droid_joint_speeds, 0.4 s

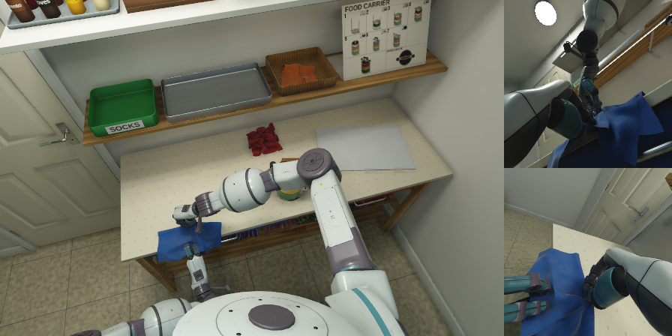R joints 99 15 -118 91 53 -28 46, 659 176 840, 1 2 -100, 56 83 2, 0, tips 19 57 150, 30 66 153, 6 66 154. L joints 49 44 -99 104 -71 -98 119, 562 178 811, 91 16 -38, -37 -7 -93, 0, tips 16 -48 154, 32 -57 153, 5 -65 156. Torso joints 530. Base. Camera 49 21 2036, 56 -14 -81, -27 -96 -2

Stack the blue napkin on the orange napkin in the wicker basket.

[0.04, -0.01, -0.02, -0.01, 0.08, 0.03, -0.06, 1.00, 0.000, 0.000, 0.000, 0.000, 0.000, 0.000, 0.000, 0.000, 0.000, 0.04, 0.04, -0.01, 0.11, 0.05, 0.01, -0.06, 1.00, 0.000, 0.000, 0.000, 0.000, 0.000, 0.000, 0.000, 0.000, 0.000, 0.002, 0.000, 0.000, 0.000]
